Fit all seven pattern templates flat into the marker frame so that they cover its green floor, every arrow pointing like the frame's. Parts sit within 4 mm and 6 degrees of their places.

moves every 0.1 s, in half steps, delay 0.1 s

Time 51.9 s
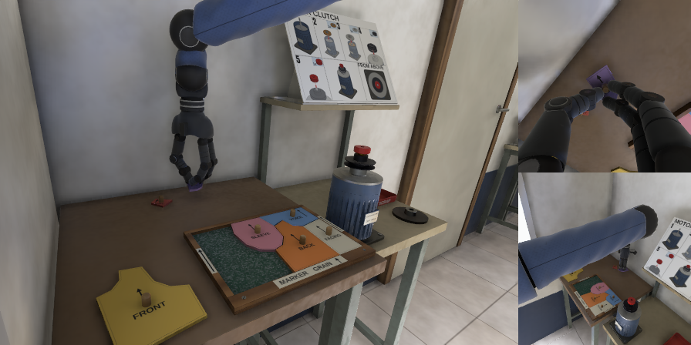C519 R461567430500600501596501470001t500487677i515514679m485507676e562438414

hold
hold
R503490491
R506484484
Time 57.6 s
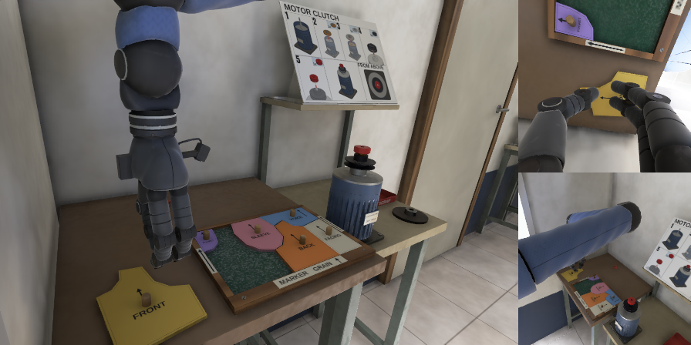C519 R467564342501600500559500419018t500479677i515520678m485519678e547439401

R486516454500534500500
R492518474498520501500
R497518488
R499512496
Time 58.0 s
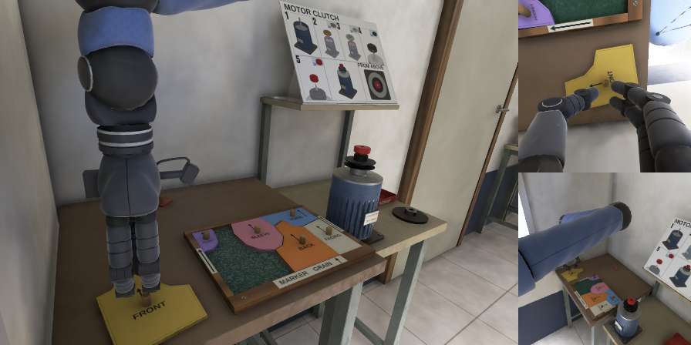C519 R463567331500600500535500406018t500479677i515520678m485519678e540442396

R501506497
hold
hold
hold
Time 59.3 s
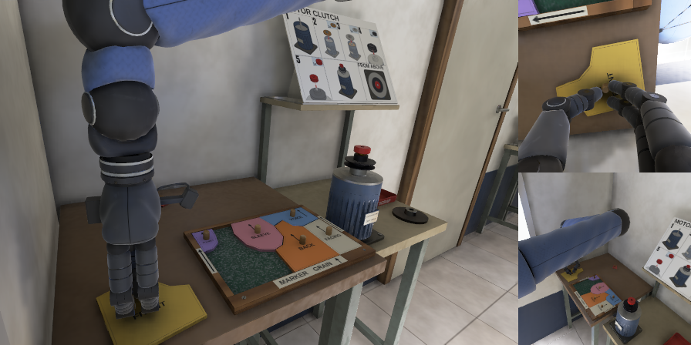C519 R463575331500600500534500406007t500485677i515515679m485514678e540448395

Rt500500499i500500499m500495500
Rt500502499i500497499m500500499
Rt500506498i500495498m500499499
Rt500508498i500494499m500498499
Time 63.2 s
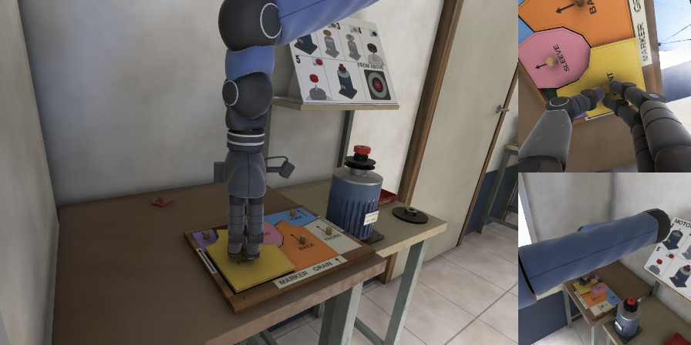C519 R498571359500600499517499401000t500489677i515516679m485507677e573438421

hold
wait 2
R501498497498502501500
R499500498
R499502498497500499500
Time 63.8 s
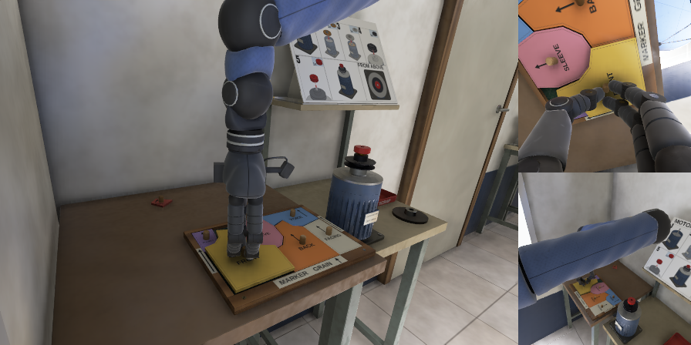C519 R498571359500600499516499401000t500489677i515516679m485507677e573439421

R499502498
R501502497
R501504497
R501504497
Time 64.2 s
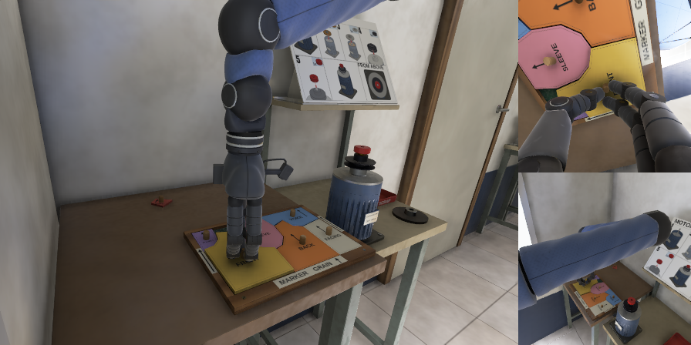C519 R498572359500600497517497401000t500489677i515516679m485507677e574440421

R501502497
hold
hold
hold
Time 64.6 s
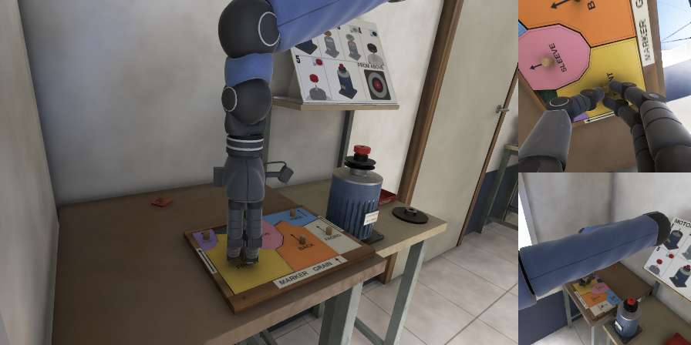C519 R498573359500600497517497401000t500489677i515516679m485507677e574440421

R499500498t500502499i500496498
Rt500499500i500499500
R501500497t500498500i500502500m500502500
Rt500497500i500503500m500503500
Rt500496500i500504500m500505500
Rt500493500i500505500m500507501
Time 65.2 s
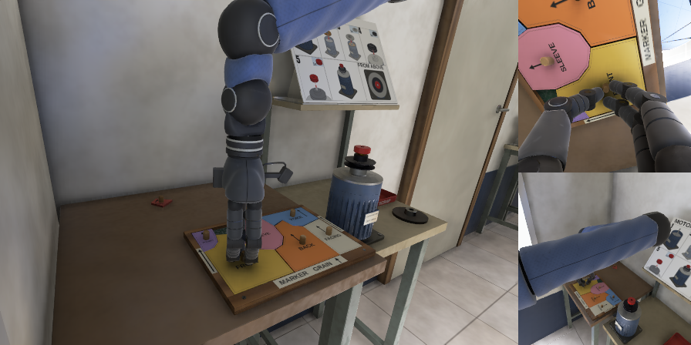C519 R498573359500600497517497401004t500487677i515517679m485509677e573441421

Rt500493500i500503499m500507501
Rt500494500
Rt500496500i500499499
Ri500497500m500502500
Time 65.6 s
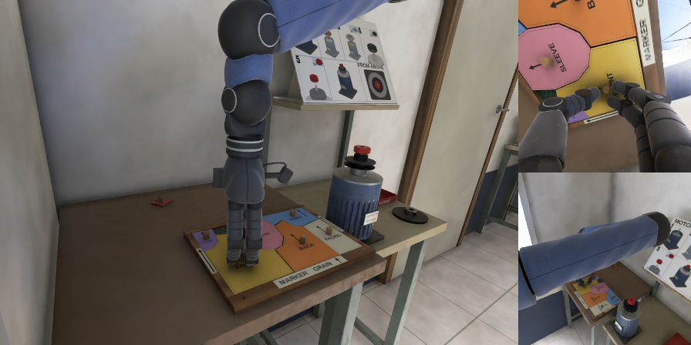C519 R498574359500600497517497401015t500481676i515521678m485516678e573441421

R501494497t500496501i500499500m500503500
R501484497
R498472501t500499500
R493460504500498500500t500502500
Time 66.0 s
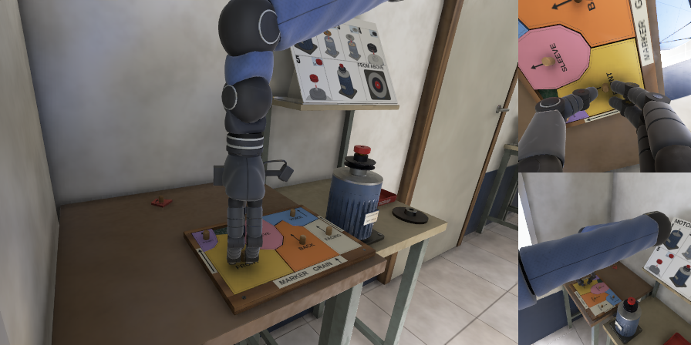C519 R498572359500600497516497401020t500476677i515519678m485519678e574440421

R482458517500490500500e504470499
R463464534500478500500e497468495
R442474557501466502500e489474490
R427486574503458501500e478482485
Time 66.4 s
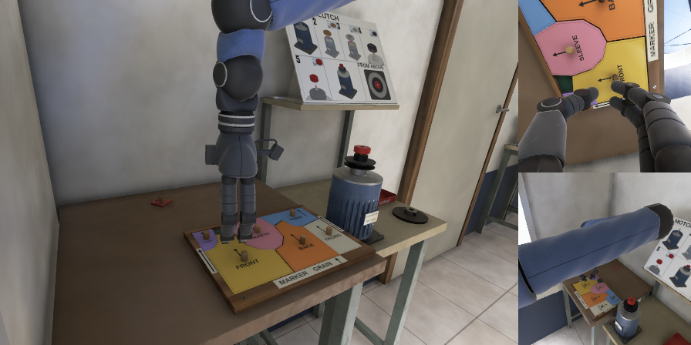C519 R492564365500600497527497404019t500479677i515520678m485519678e574434421

R417494585503452501500e467488479
R412494589503450501500e462488475
R412494589502448503500e457492471
R413496586502448503500e452496467
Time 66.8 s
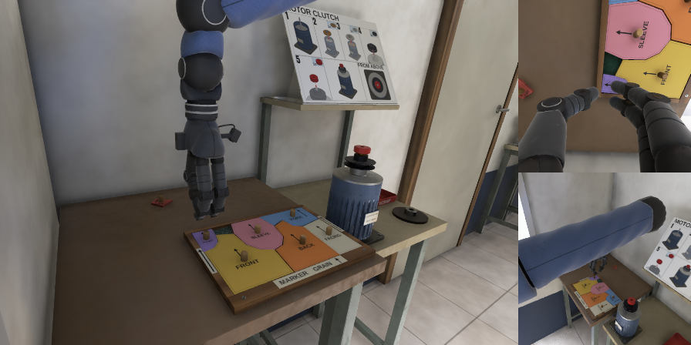C519 R474563383501600498559498419019t500479677i515520678m485519678e568430416

R414496588504448502500e442500459
R412496589504450502500e435504452
R416498584504452502500e433514448
R423500577504456502500e440538456
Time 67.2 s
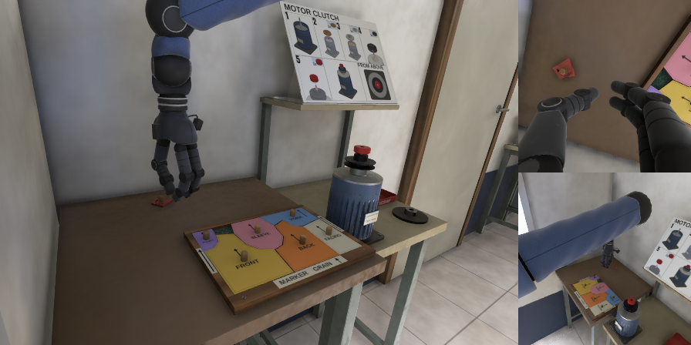C519 R456563402501600498585498447019t500479677i515520678m485519678e556429408

R438506562504464502500e449546462
R456514546504472502500e458548468
R473518528504482502500e471542478
R488520510e482542488
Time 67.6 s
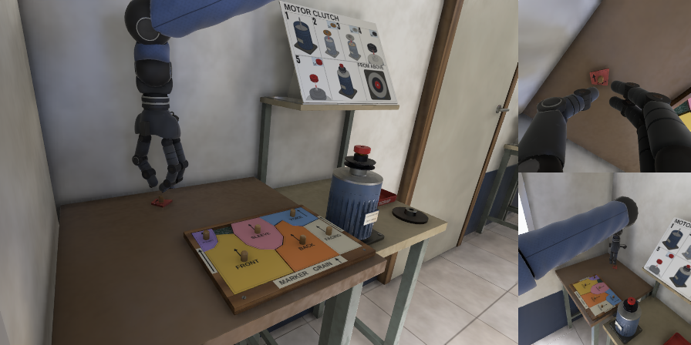C519 R443566415500600499595499469019t500479677i515520678m485519678e545436400

R497514502501498502500e492532496
R501510497e492522496
Re495516496
hold
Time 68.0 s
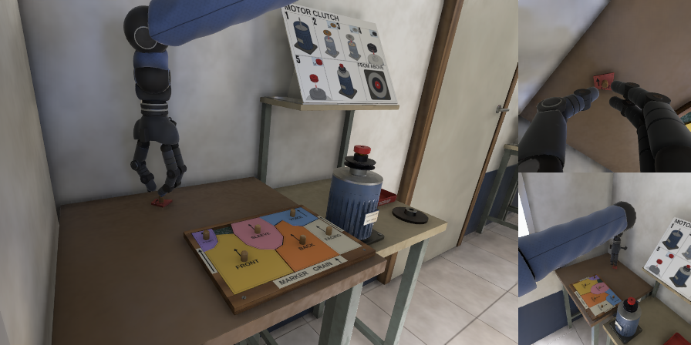C519 R442569416500600499596500471019t500479677i515520678m485519678e544440399

hold
hold
hold
hold
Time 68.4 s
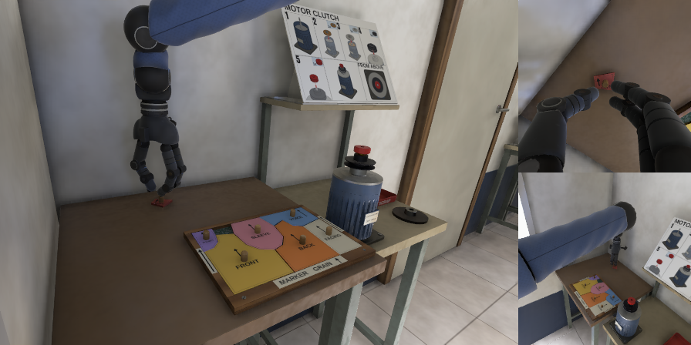C519 R442569416500600500596500471019t500479677i515520678m485519678e544440399

R501504497
R499512498
R499520498
R499522498t500504500i500496500m500496500
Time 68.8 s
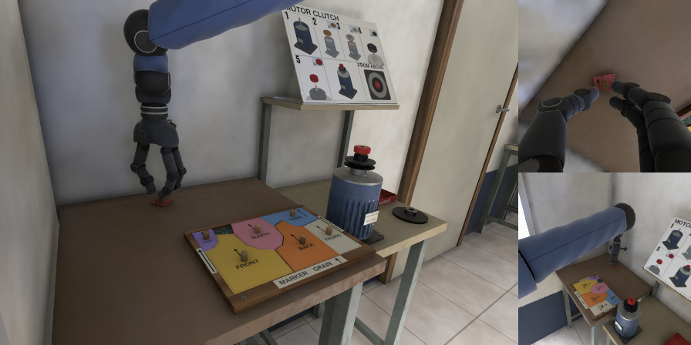C519 R442571416500600500596500471019t500479677i515520678m485519678e544442399

R501518497t500505500i500495500
R502510496t500505500i500495500m500496500
R502502496t500505500i500495500m500495500
Rt500505500i500495500
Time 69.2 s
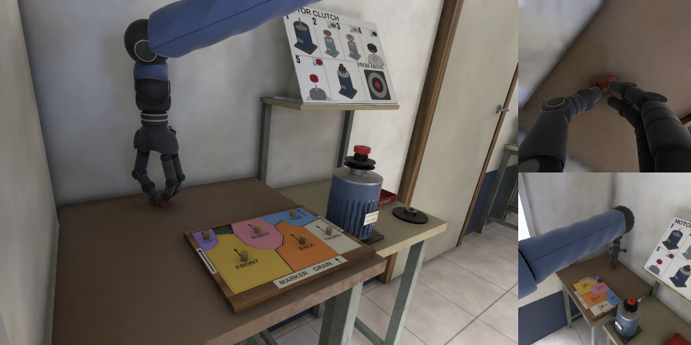C519 R442575416500600500596500471009t500484677i515515678m485516678e543445398

Rt500505500i500495500m500495500
Rt500500499i500500499m500495500
Rt500499499i500500499m500495500
Rt500503499i500497499m500500499
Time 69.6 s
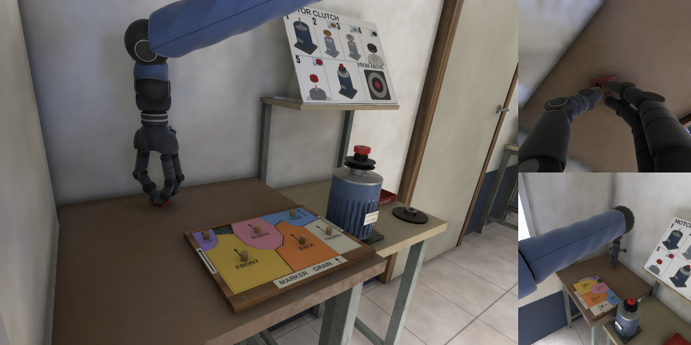C519 R442575416500600500596500471004t500485677i515514679m485510678e543445398

R501498497t500507498i500494499m500499499
Rt500508498i500493499m500499499
Ri500493498
R501492497
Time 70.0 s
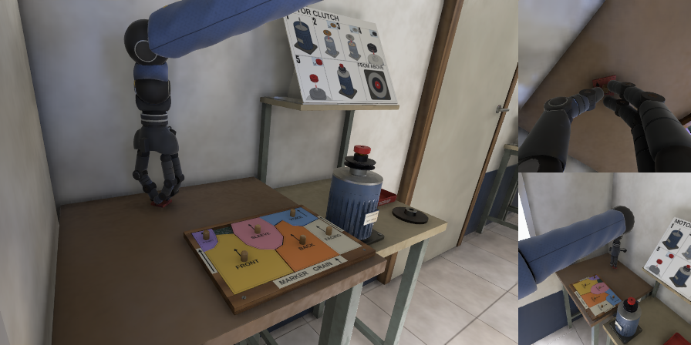C519 R442575416500600500596500471002t500487677i515514679m485508677e543445398

R501486497
R501474497
R502464496
R502460496
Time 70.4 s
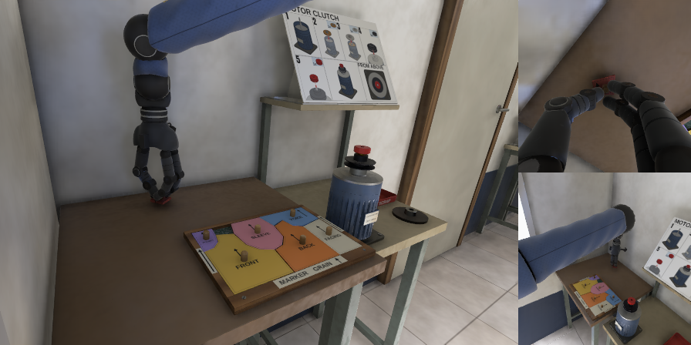C519 R442571416500600500596500471001t500488677i515514679m485508677e543443398

R502464499
R502478499
R501492497
hold
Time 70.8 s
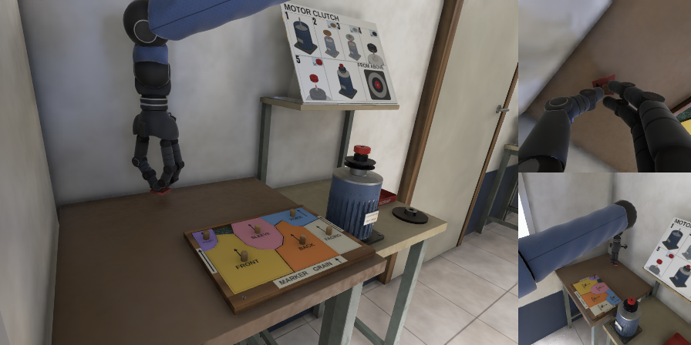C519 R442566416499600500596500471001t500488677i515514679m485508677e544439399

hold
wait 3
R503496498
hold
hold
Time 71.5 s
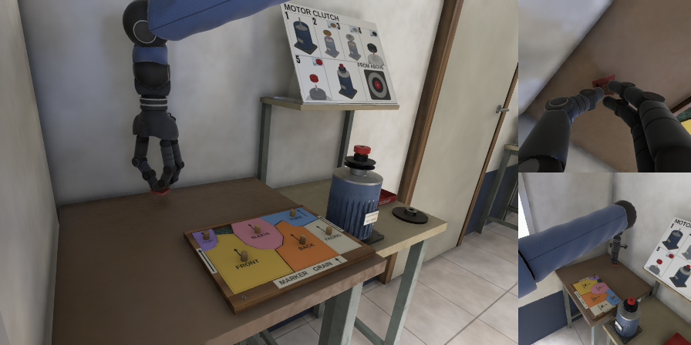C519 R442566416500600500596500471001t500488677i515514679m485508677e544439399

R501498497
hold
R504494495
R507490493502498499500
R521486484500494500500
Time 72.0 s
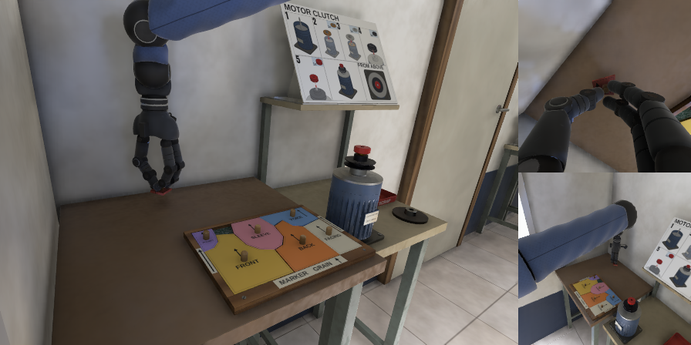C519 R443566416500600500596500471001t500488677i515514679m485508677e545439399

R538486470500488500500
R558488457500482500500
R574492442499476498500
R584496435499474498500i500492497e553470537
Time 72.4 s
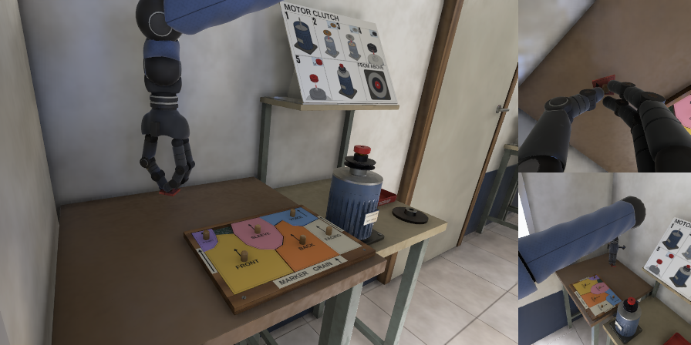C519 R452564409500600500598500481001t500488677i515514679m485508677e552434405

R588496433496472498500
R589498432496472498500
R588498433496472498500
R584500435498474497500
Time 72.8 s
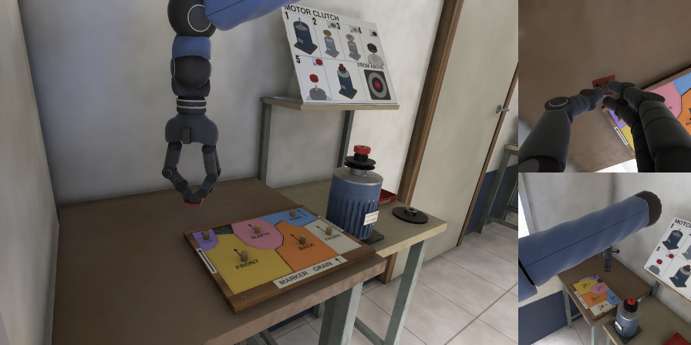C519 R470563396500600500600500501001t500488677i515514679m485508677e564427413

R576504441498476497500e534488519
R562510449496480498500e522494512
R547518462498484497500e514508510
R530522476499490498500e504518507
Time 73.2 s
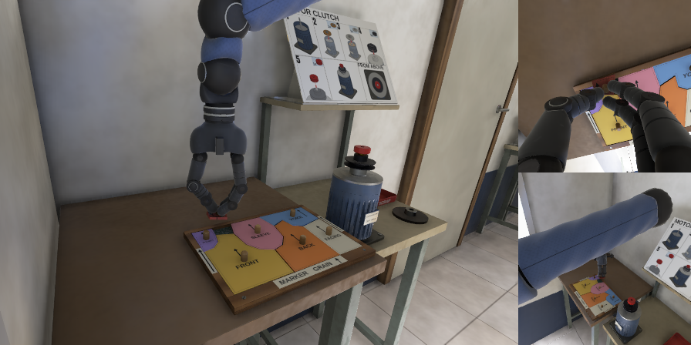C519 R485565385501600499598499518001t500488677i515514679m485508677e572423417

R513522487e501518504
R506516494
R502510496
R501502497
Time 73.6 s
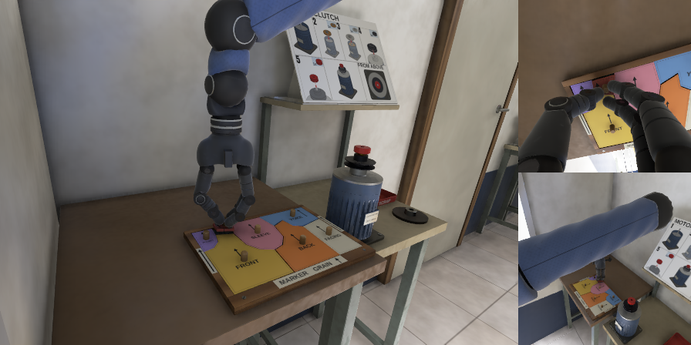C519 R488570382501600498598499521001t500488677i515514679m485508677e573426418

R501500497
hold
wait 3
R499498496503498498500t500504499
R497498495508496495500
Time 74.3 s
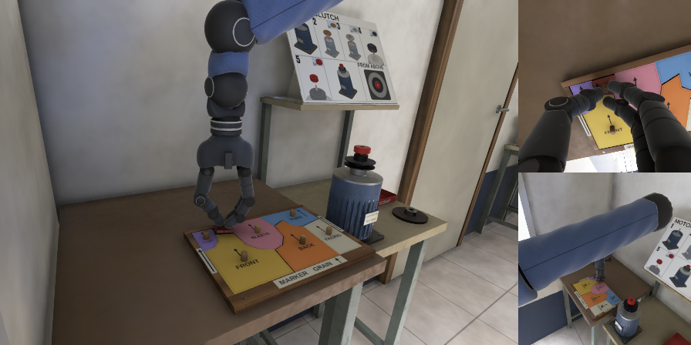C519 R488571382502600498598499521001t500488677i515514679m485508677e573427418

R497500495i500491496
R498502497
R502504499502500499500
R502504499
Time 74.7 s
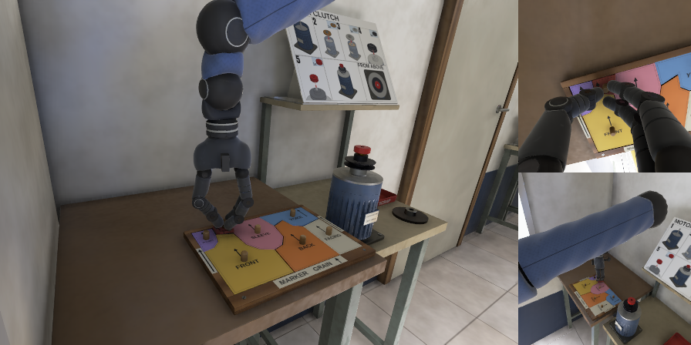C519 R488571382504600502597496522001t500487677i515513678m485508677e569426416

R501504497
hold
hold
R501498497501498502500
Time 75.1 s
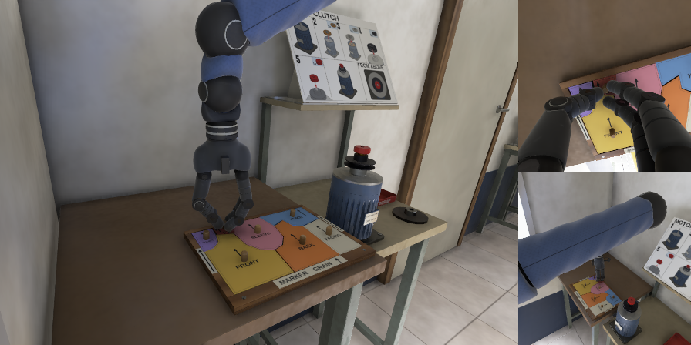C519 R488572382504600502597495522001t500487677i515513678m485508677e568427416

R501496497501496502500
R501496497500496500500
R501496497500496500500
R501498497
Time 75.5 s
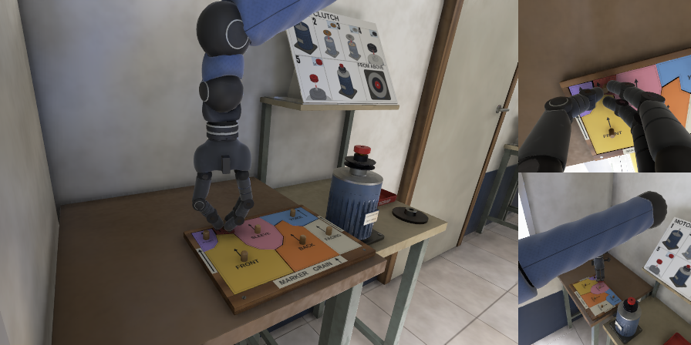C519 R488572382504600502597496524001t500487677i515513678m485508677e568426416

R501500497t500506498i500493498
hold
R501502497
hold
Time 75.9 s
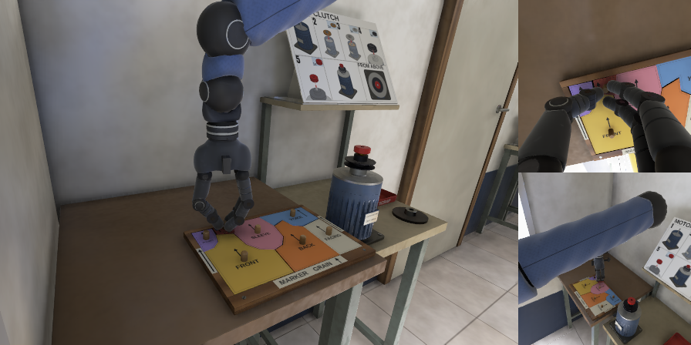C519 R488572382504600503597496525001t500487677i515513678m485508677e568426416

hold
hold
R502500496499494498500t500503499i500496499
R502498496499490498500t500499500i500499500
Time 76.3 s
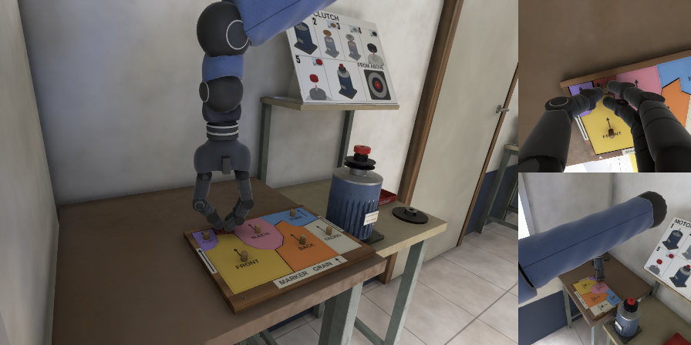C519 R488572382504600503597496526001t500487677i515513679m485508677e568426416

Rt500498500i500502500m500502500
Rt500497500i500503500m500503500
Rt500497500i500504500m500505500
Rt500494499i500506499m500507500
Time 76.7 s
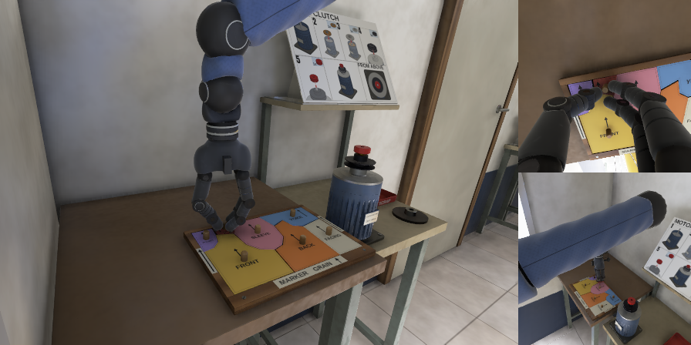C519 R488572382504600502595495530006t500484678i515516679m485510677e568426415

Rt500496499i500503499m500506501
Rt500498499i500500499m500505501
Ri500499500
hold
R499498498
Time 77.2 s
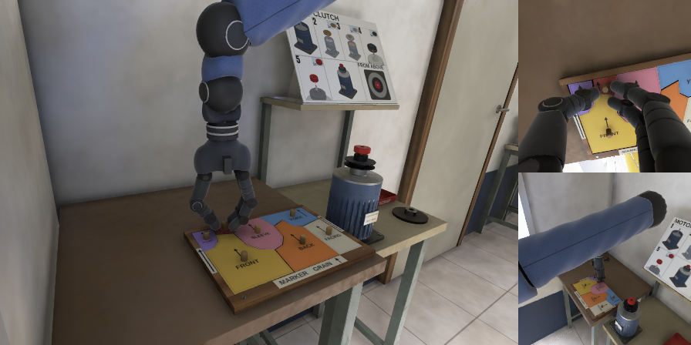C519 R488572382504600502595495530015t500480677i515518678m485517678e568426415

Ri500499500
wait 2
R501488497t500499500i500502500m500503500
R501476497
R501460494
R503448493t500496500i500504500m500504500e507468500
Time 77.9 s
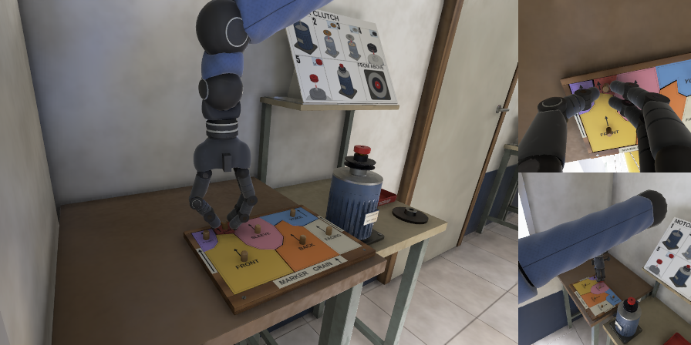C519 R488570382504600502595496530017t500480677i515519678m485519678e569425415

R508436490t500487500i500512500m500512500e512458500
R512424485t500480500i500520500m500520500
R518418476t500483500
R523412473
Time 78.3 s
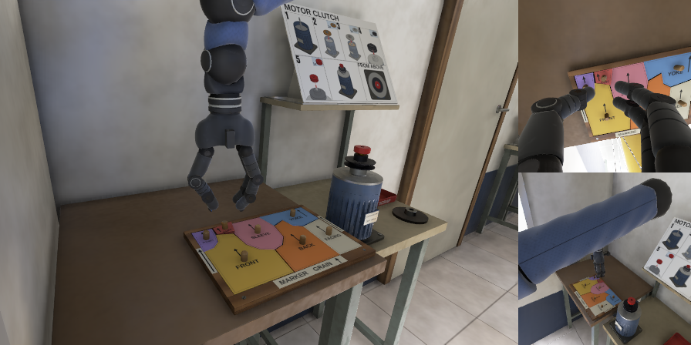C519 R490558380504600502595496530039t500468677i515530678m485530678e572416415

R529420467
R529430464e522456497
R527444465
R527458468
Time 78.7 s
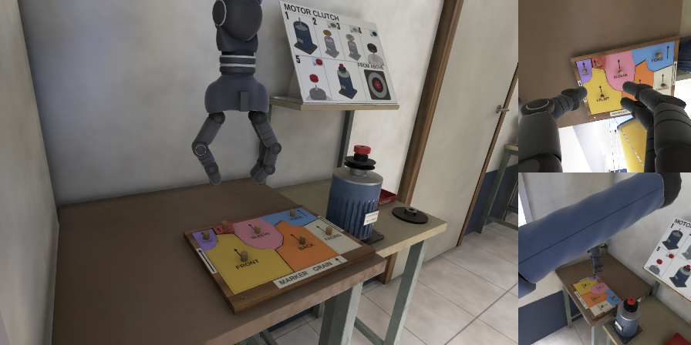C519 R495541374503600503595496530059t500458677i515540678m485540678e578405415

R522472476
R515482483
R507492488
hold
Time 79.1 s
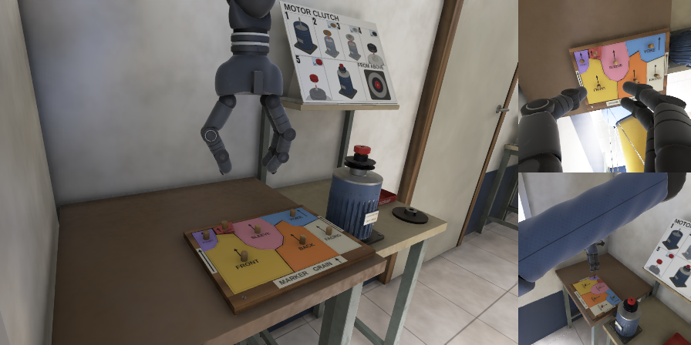C519 R500535370504600503595496530059t500458677i515540678m485540678e581401415

R501498497
hold
Rt500504500i500496500m500496500
R498504501500498500500t500512500i500488500m500488500
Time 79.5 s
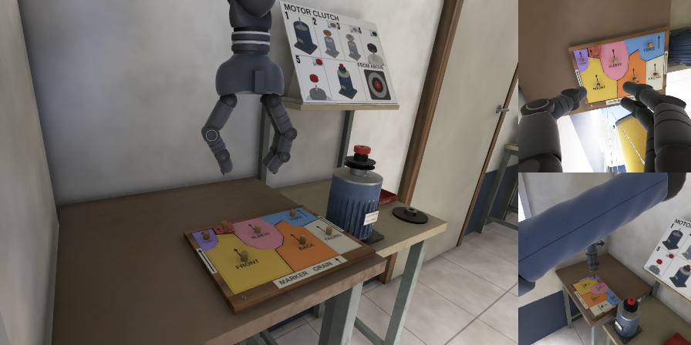C519 R500535369504600502595495530059t500458677i515540678m485540678e581401415

R494516506499494503500t500512500
R489536517499490503500t500512500i500488500m500488500
R488556525499488503500t500512500i500488500m500489500
R484574530498486504500t500511500i500489500m500489500e488550510
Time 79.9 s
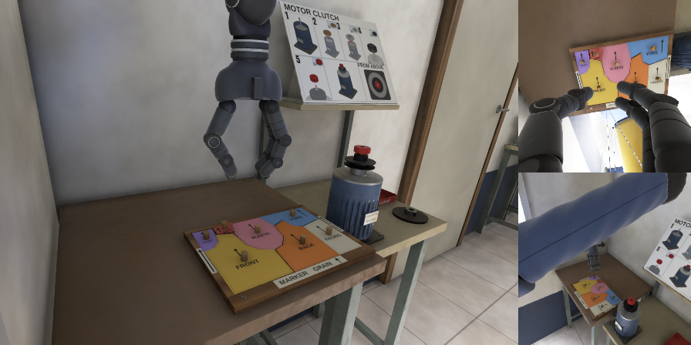C519 R499539371503600502594496533036t500470677i515528678m485528678e581404416

R482584531498484504500t500503499i500498500m500498500
R484582527498484504500t500503500i500498500m500498500
R488576522499488503500t500502500i500499500m500499500
R493562514501492504500t500506499i500495499m500496499
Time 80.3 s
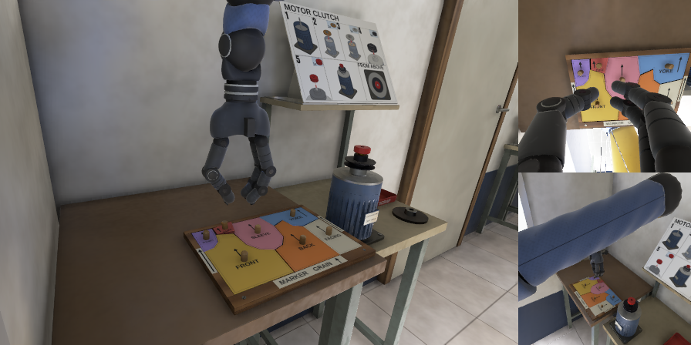C519 R495556378502600500590498544020t500479676i515521678m485521678e578414418

R496548508501494504500t500501500i500499500m500499500
R499530503t500503499i500497499m500497499
R502516499t500499501i500499501m500499501
R501504497t500501500i500499500m500499500
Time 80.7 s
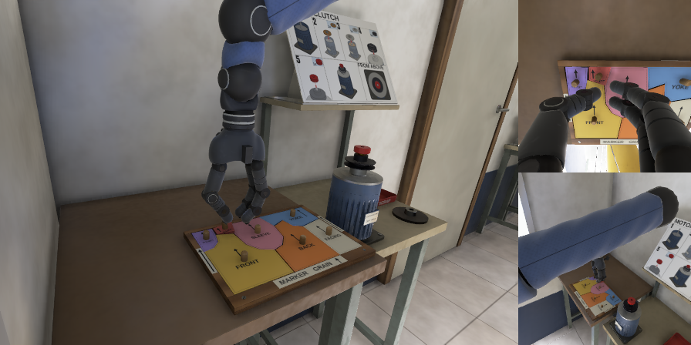C519 R494567381500600500588500548013t500483676i515518678m485519678e576422420

R499500496t500498501m500499501
Rt500499500
hold
R501498497
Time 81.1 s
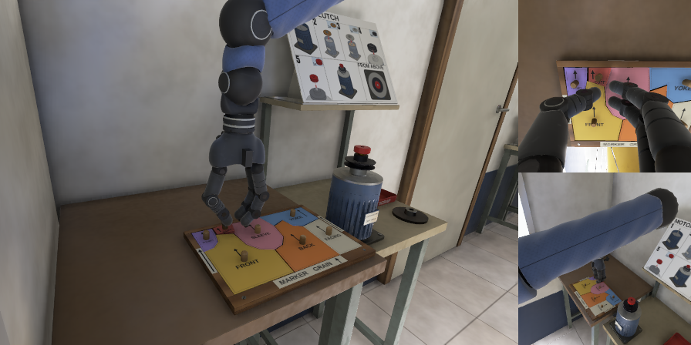C519 R494568380499600500588500548013t500482677i515517678m485517678e576423420

R499506498e493504497
R499514498
R499518498500502500500
R502518499
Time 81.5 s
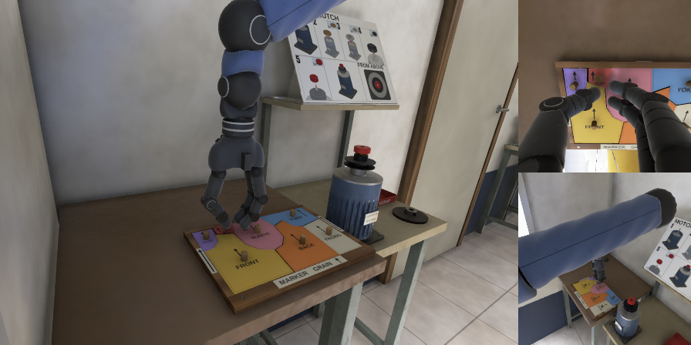C519 R493571381500600500588500548013t500482676i515517678m485517678e575423419

R501512497500500500500
R499506496
R496500493
R496500493
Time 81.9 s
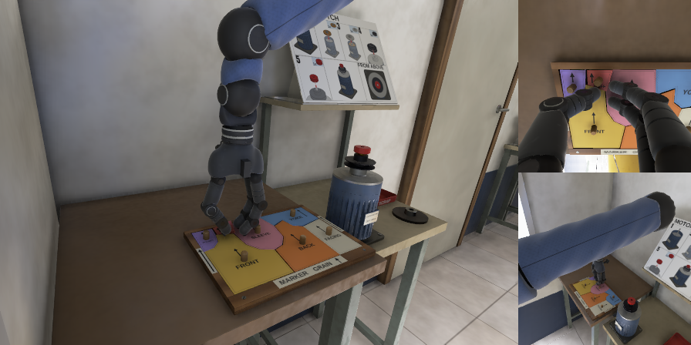C519 R493573380500600500588500547012t500482676i515517678m485517678e574426419

R496500493
R496498493
R495498492
R496498493
